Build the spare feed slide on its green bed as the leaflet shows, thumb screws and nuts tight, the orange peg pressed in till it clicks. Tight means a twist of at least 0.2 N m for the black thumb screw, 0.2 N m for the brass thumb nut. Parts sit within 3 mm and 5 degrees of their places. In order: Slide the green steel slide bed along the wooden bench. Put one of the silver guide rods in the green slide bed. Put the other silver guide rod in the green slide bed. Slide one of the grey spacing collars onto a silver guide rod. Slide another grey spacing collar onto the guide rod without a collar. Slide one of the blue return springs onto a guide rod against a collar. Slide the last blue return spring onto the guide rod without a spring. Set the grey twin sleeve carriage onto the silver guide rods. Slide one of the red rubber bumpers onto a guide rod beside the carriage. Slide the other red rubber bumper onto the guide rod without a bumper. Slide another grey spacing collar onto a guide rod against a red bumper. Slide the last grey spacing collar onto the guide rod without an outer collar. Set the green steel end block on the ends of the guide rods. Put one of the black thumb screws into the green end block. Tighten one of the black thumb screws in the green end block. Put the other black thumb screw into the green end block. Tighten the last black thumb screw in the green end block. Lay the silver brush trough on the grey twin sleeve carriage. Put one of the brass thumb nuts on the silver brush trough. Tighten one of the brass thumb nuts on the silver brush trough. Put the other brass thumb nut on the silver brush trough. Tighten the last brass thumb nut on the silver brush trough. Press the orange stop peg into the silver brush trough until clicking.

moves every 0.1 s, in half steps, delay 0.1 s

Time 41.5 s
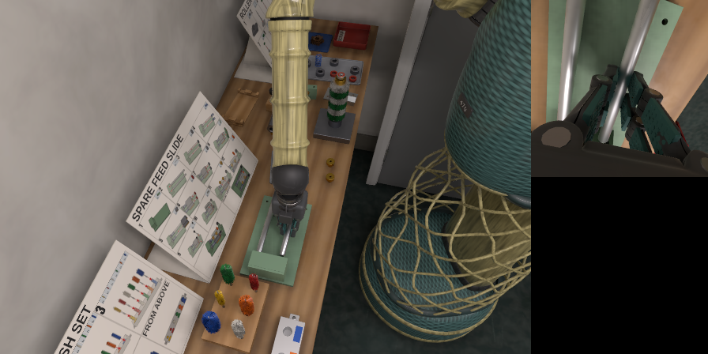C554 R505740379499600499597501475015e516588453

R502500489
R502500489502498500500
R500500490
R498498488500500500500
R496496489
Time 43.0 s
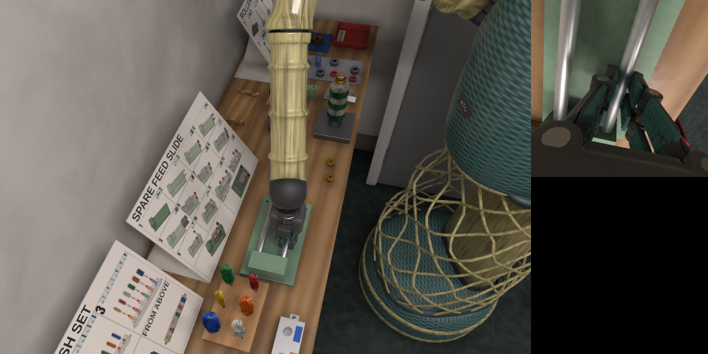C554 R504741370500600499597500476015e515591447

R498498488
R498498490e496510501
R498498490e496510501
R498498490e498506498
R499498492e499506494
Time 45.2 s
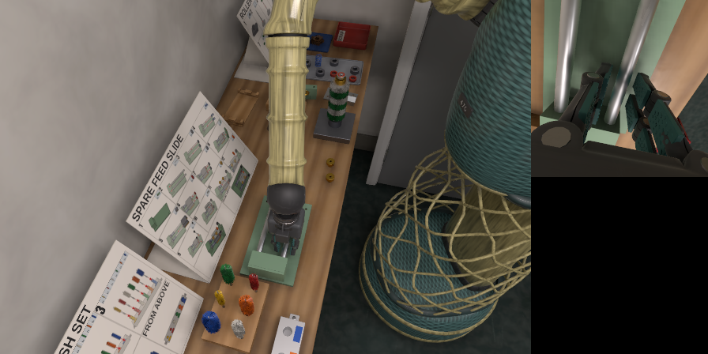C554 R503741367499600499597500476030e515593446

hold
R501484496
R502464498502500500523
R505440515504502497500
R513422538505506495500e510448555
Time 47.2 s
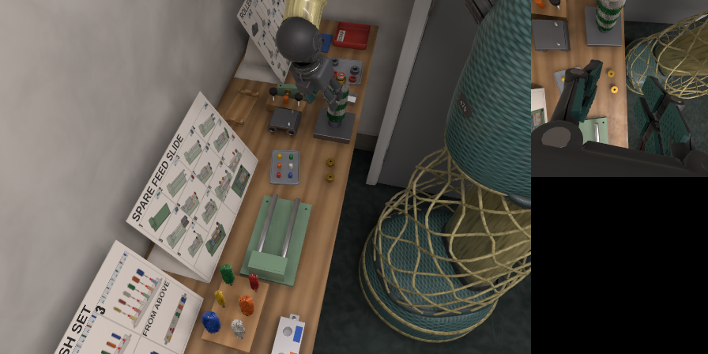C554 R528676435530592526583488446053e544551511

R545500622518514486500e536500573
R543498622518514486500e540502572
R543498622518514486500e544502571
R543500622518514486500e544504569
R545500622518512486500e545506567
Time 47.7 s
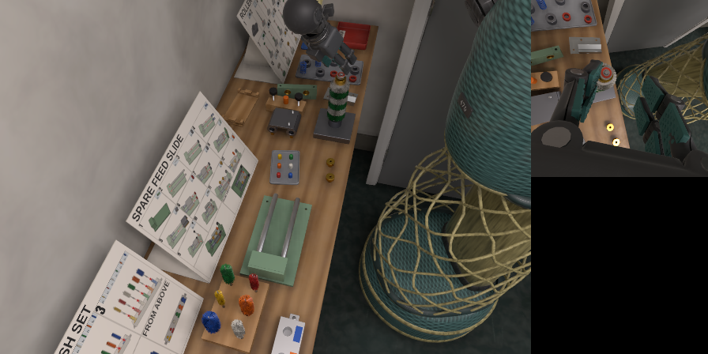C554 R541676473546582534572487432053e556551532

R543500622518512486500e549508564
R543508620518514486500e546512560
R541534608518512486500e521522547
R537562597518510488500e492534532
R529582588516510489500e470544522
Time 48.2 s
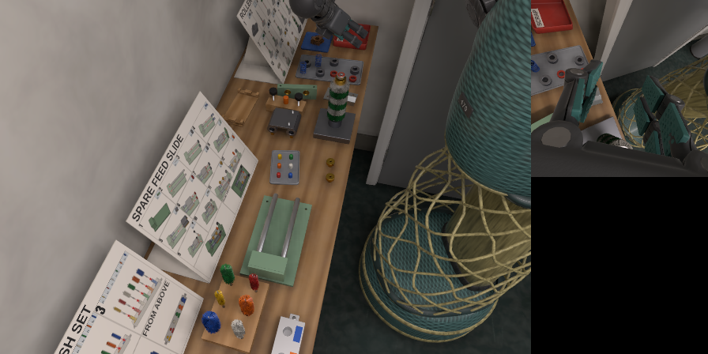C554 R553681504560570538561490422053e568555551

R527594580514510489500e457552518
R529598576513510492500e454558515
R529598576513508492500e454562517
R529598576513508492500e454568517
R527598576513508493500e456572516
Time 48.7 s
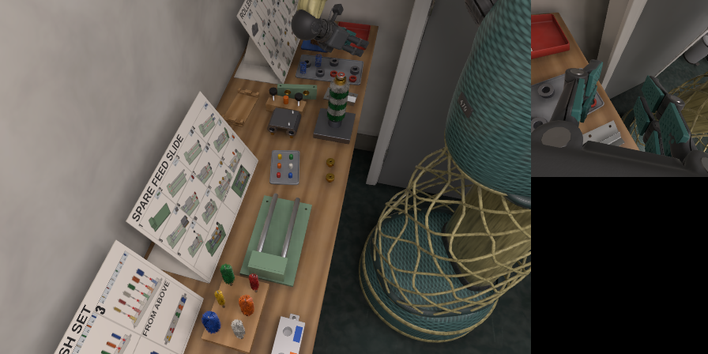C554 R561707527571559539552494415053e558570557

R527598578513508493500e461576518
R529596576511510492500e465578519
R523576559509508494500e472564513
R516550540507504497500e484544511
R510524519e493522505
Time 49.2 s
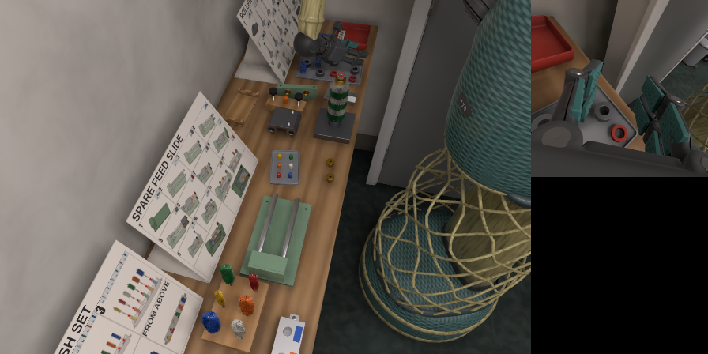C554 R567731545579549537544498410053e547591562

R503506506e498504500
hold
hold
R499526496500500502489
R497550494
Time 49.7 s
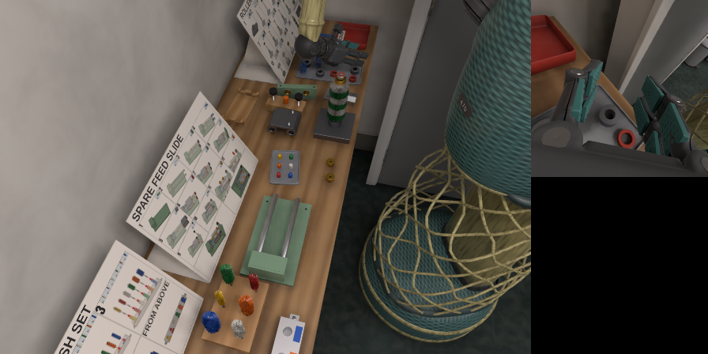C554 R568734547578549538544500410053e546593563

R497550496500500502500e477542498
R498536498e489532504
R502518498
R500506498
R500502498
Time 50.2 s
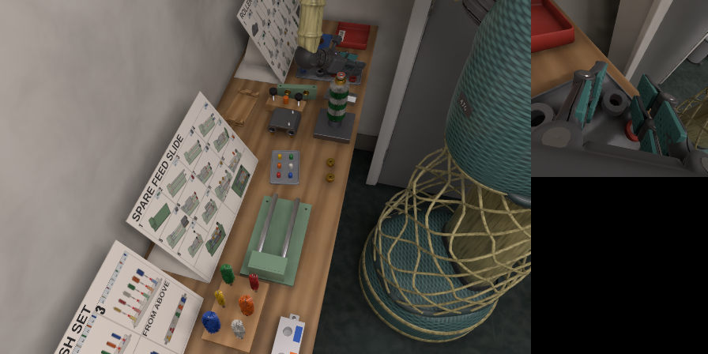C554 R567744546578549538544500410042e541603562

hold
hold
R500498500500500500460
R500498500500500500460
R500498498500500500463
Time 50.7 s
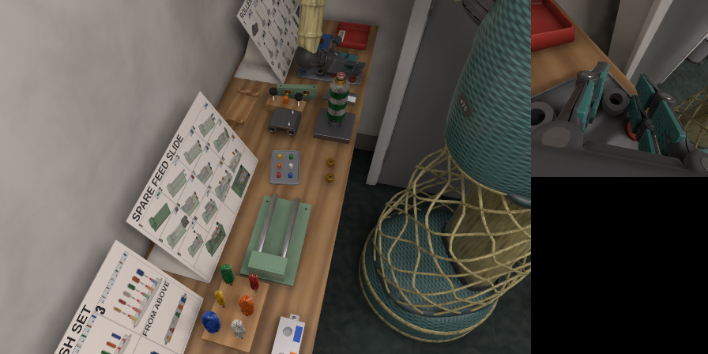C554 R567744546578550538544500410032e541603562

R502500500
hold
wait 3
R500484498
R495466495498498500500
R472448473489494508500e529450505
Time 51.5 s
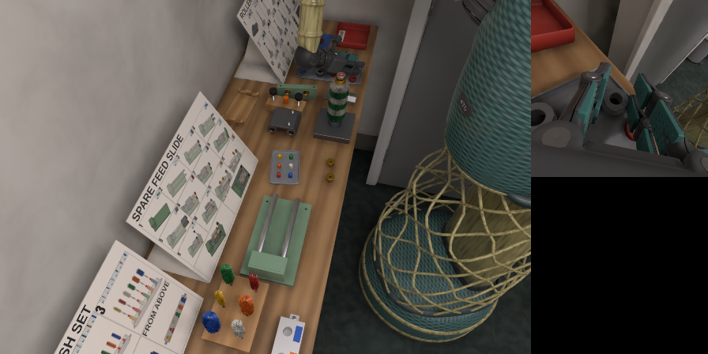C554 R567743546578550538544500410032e541602562

R448440449483490516500e540440509
R426438433477488519500e540440507
R416440424473486519500e538446507
R414444423472484522500e536456507
R416448420470484524500e534466508
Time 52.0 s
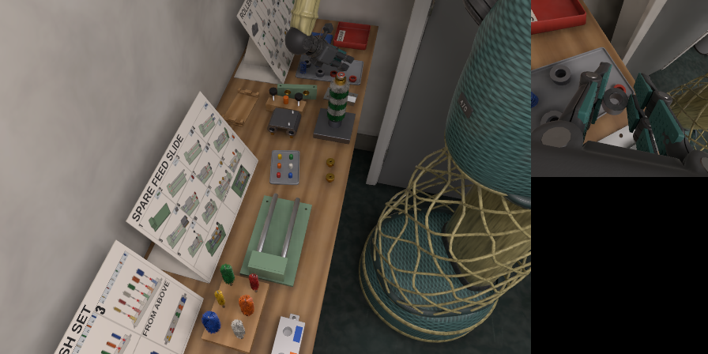C554 R551727532566567535553492416032e551586563

R420456411470486524500e524478508
R424470400468486524500e511492506
R429486391468484524500e496504499
R436496386466482525500e484510493
R439500383466484527500e480514492
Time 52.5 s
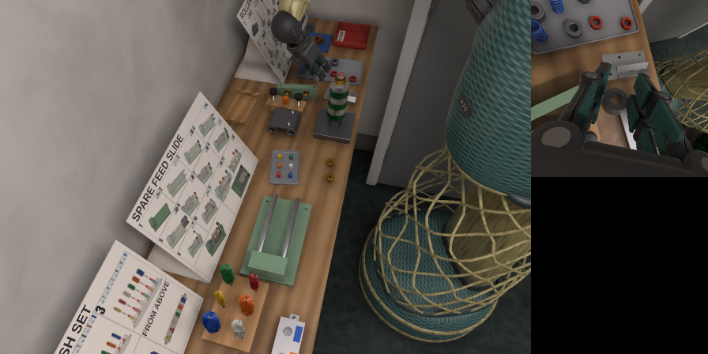C554 R529717507543588522569484429032e554581563

R439502383466484527500e478518490
R439502383466484527500e475520488
R437500382464484527500e473520485
R439500381464484525500e470522483
R443504381466484525500e466528480
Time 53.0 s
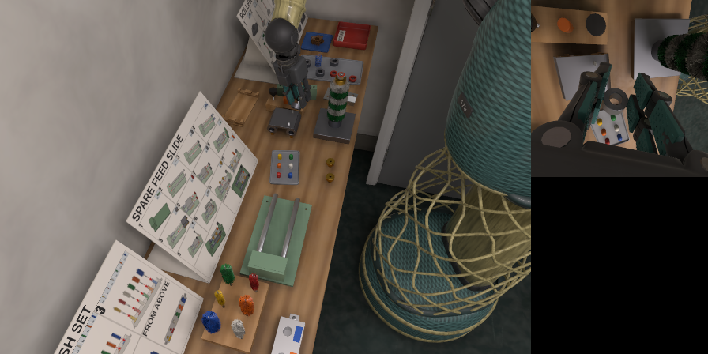C554 R512717475518598499583484447032e546584557

R455520380466484527500e458532471
R469536380466484527500e452532462
R482550381466484527500e446538451
R490556384468486524500e442540442
R493558389470486522500e442550442
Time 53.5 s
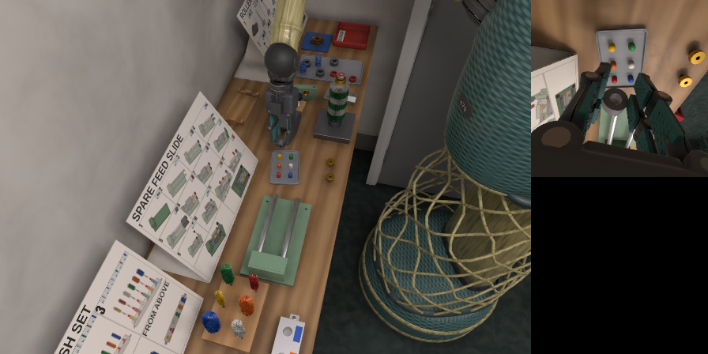C554 R501724442497596471594492465032e533592546

R495556399473486519500e447570459
R498552425480492514500e460580481
R498546456489496508500e475574495
R499536476494498503500e484556499
R500526488e490534500
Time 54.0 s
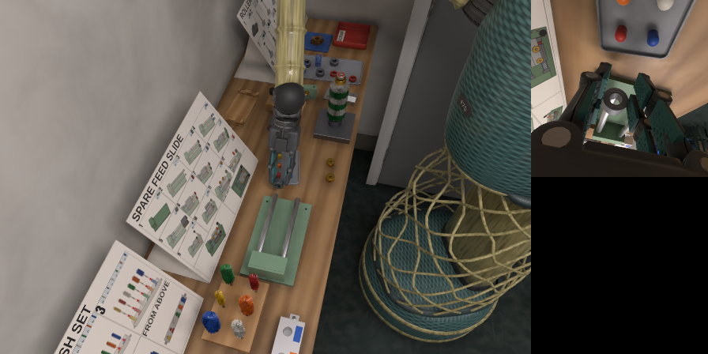C554 R499737419488588454597500475032e520608535

Re496518501
R502504498
hold
hold
R500502500
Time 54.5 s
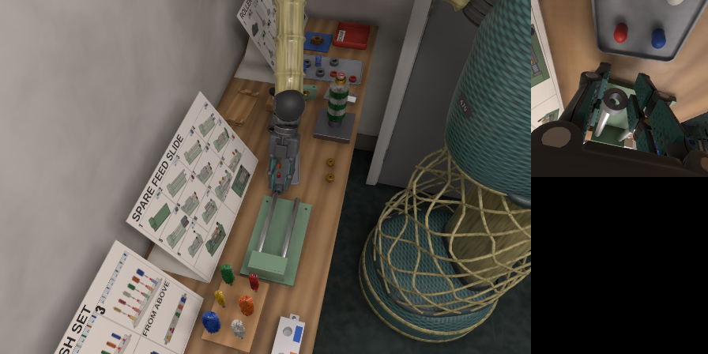C554 R499741417487587452597501476032e519613535

R498504498
R497506496
R497504493500502500500
R496502489
R496500489
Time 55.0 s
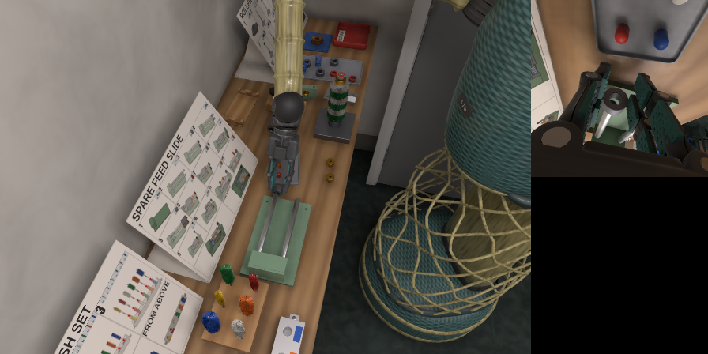C554 R498742416487587452597501475032e518614534

R498500490
R498498490
R498498490
R499500492
hold
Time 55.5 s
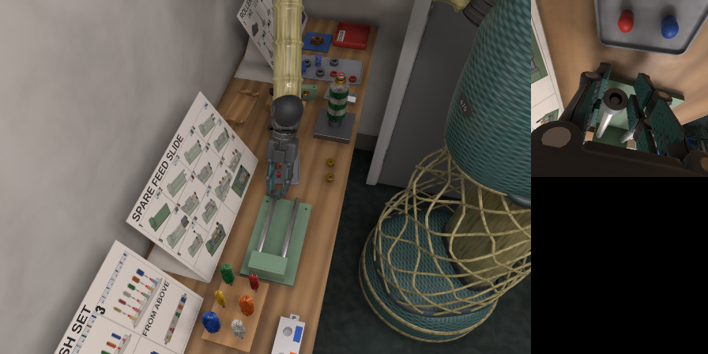C554 R497742413487587452597501475032e517615532

hold
hold
R498500488
R495500474
R490500457
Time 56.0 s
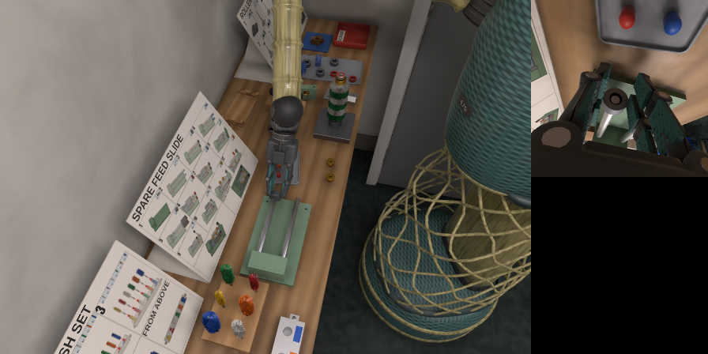C554 R497742413487587452597501475032e516615531

R487500443
R483500430
R479498423
R478498417
R478498415
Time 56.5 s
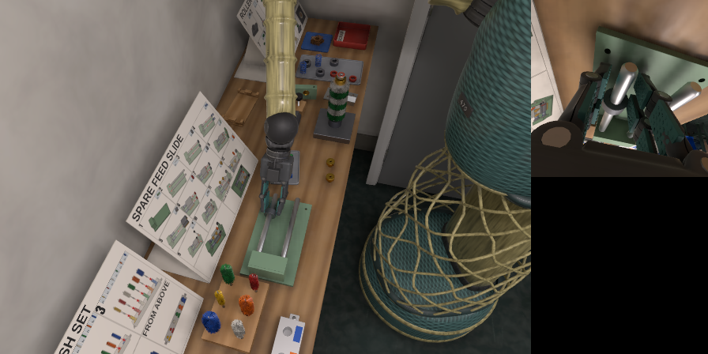C554 R493742396487587452597500475032e510615515

R481498420
R483498430
R485500442
R487498452
R489498465e495510474
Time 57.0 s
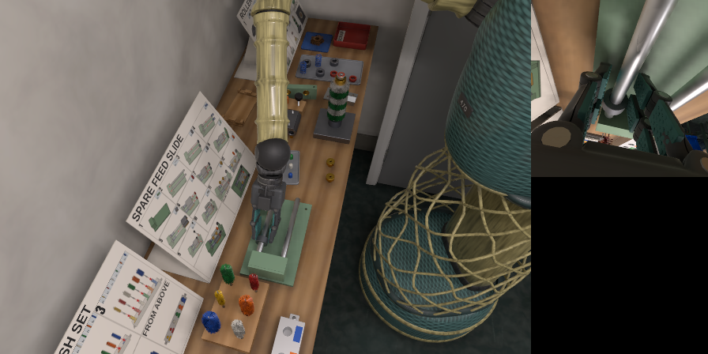C554 R488742375488587452597500475032e506616495

R492500477e497508484
R494500489e499504492
R495500493
hold
hold
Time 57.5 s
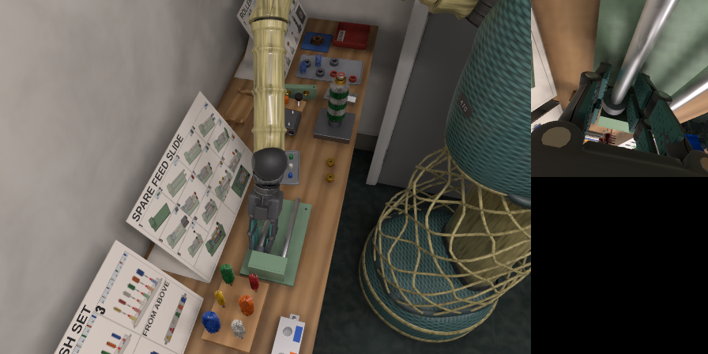C554 R486742369488587452597500476032e505617490

hold
R500500500500500500500
hold
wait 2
R500500500500500500510
hold
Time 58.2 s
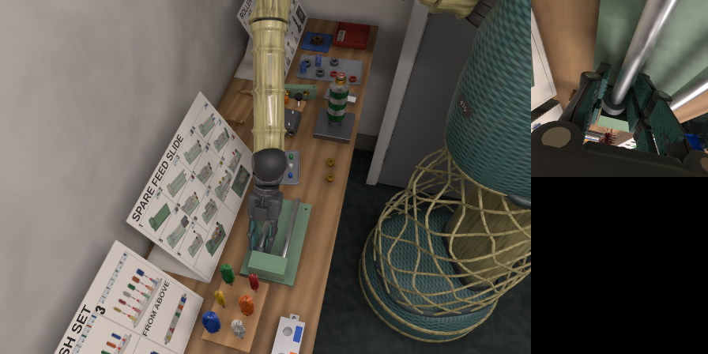C554 R486742369488587452597500476033e505617490

hold
hold
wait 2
R500484500
R499466506500502502500
R499446527506502499500e513454524
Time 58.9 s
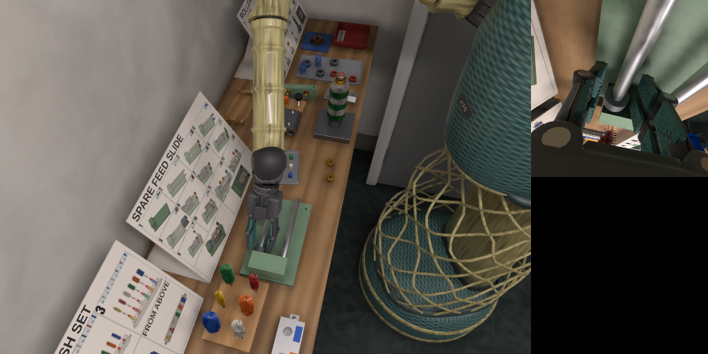C554 R486739369487587452597500475042e505616490

R503436550511502496496e519440537
R503432579517502495500e525436558
R503436603523502492500e530442574
R504438615524502489500e535446579
R506440617524502489500e539450576
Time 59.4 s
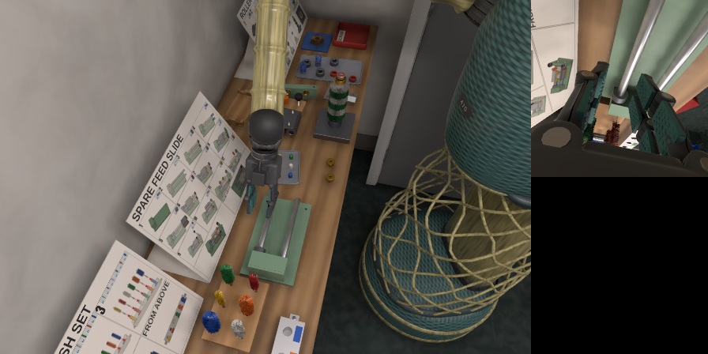C554 R487722389490593465596500473038e511601503

R505440615527502491500e540454572
R505442615527502491500e541456568
R512452620528502489500e542456561
R521466622528502489500e541462555
R530482625528502489500e538470550
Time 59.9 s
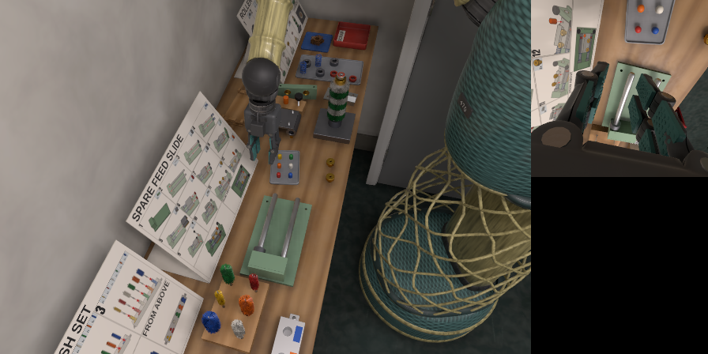C554 R490707422498599488596498471038e523588524

R540494625530502488500e535474544
R544500624531502490500e534476540
R544502624531502490500e536478538
R542500626530502488500e536480538
R542500626530502488500e535482536
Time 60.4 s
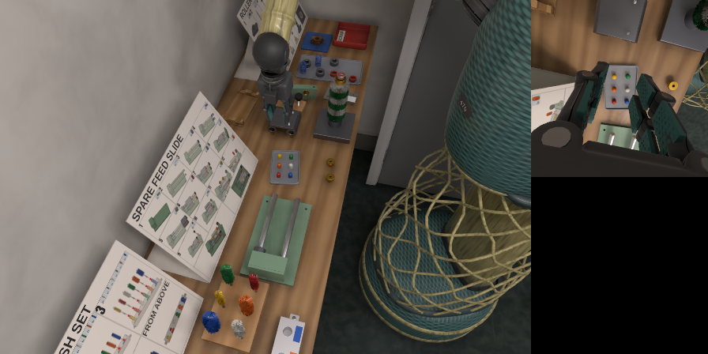C554 R501706456507599514595497468038e534581538

R542500624531504490500e533484534
R544500624531504490500e533486532
R544500624528502489500e534486530
R544500624528502489500e532488529
R542500624531502490500e530490527
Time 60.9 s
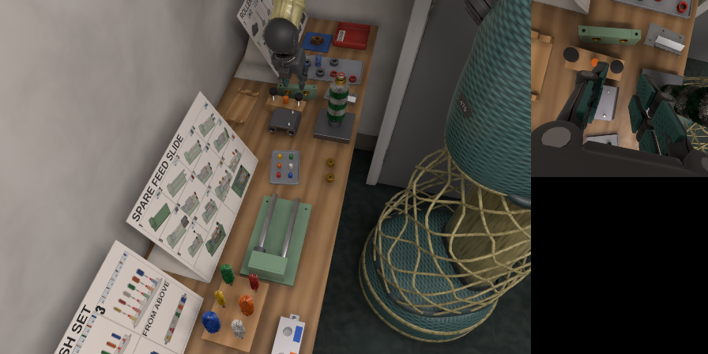C554 R512707491517591537594497465038e545577549

R543502622531502490500e527492523
R551516617531502490500e517500517
R557532609531502490500e502508510
R564546602529502490500e488518502
R565554596527502491500e479526498
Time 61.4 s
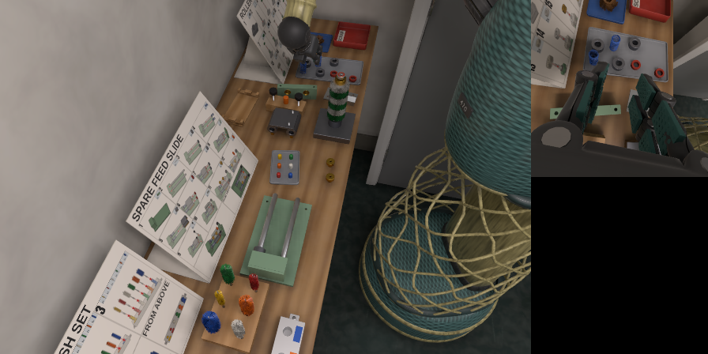C554 R526712523526576559592498462038e551577557

R566560593527502491500e473534497
R568560593527502491500e469542498
R568558593527502491500e467548500
R566556589525502491500e467552500
R552544572521502492500e471546497
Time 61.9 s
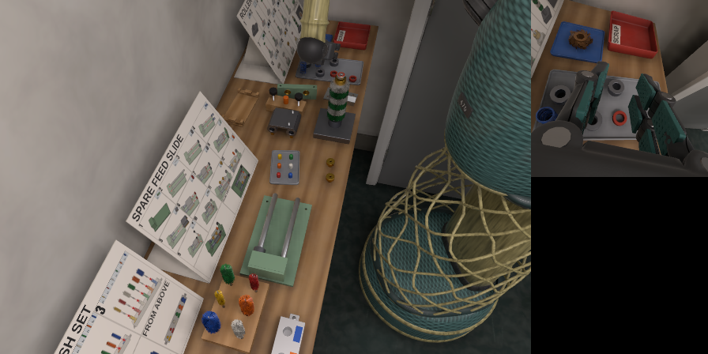C554 R545728549534557575591500459038e545587558

R536530550515500495500e479536498
R519514525
R507504507
hold
hold
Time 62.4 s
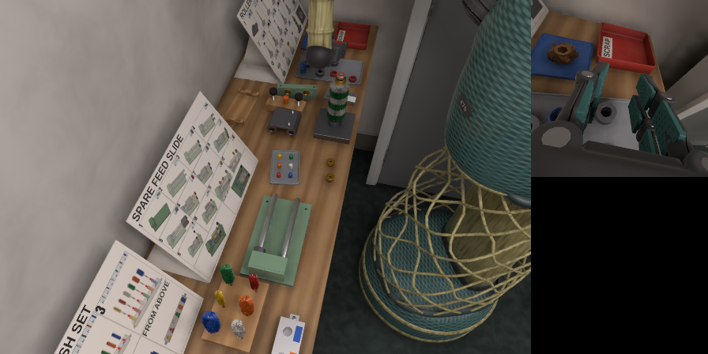C554 R551734558536550579591500459038e541594558

hold
hold
R494522499
R490544500502500500500e472544491
R492546500e475544495
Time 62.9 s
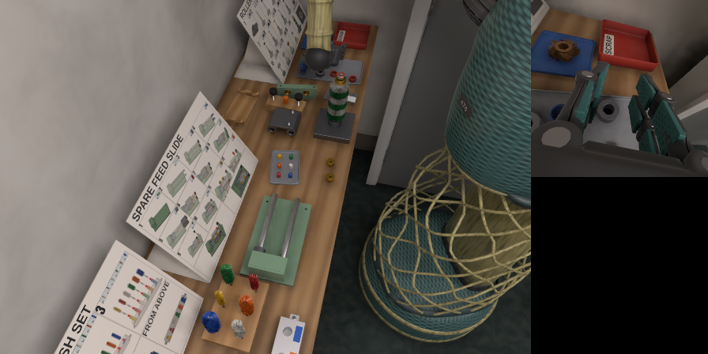C554 R551737558536549579591501459038e540596557

R498534500e486532499
R502518500
R502506498
hold
R500500500
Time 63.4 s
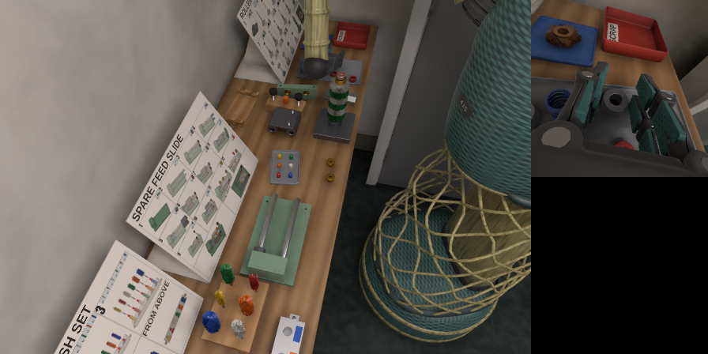C554 R550744558536549580591501459038e535604556

R500500500500500500462
hold
hold
hold
hold
hold
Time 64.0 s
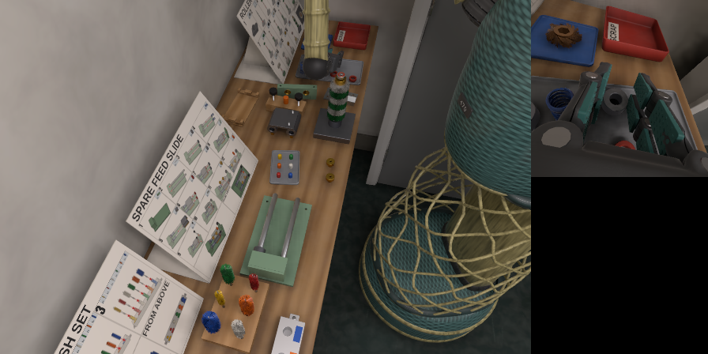C554 R550744558536549580591501459032e535604556

R502482500
R497462493498500500500
R477446466489498504500e535444514
R458438437479498508500
R444436419471498510500e550434515
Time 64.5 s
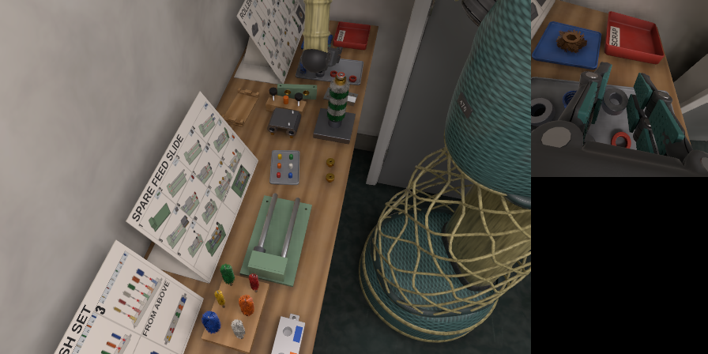C554 R546735553534555577592500460032e540597557

R434438409467498510500e550442517
R431440405467498510500e546454518
R435444404467498510500e540466517
R443462393464496513500e527484515
R453478381462496513500e512500510
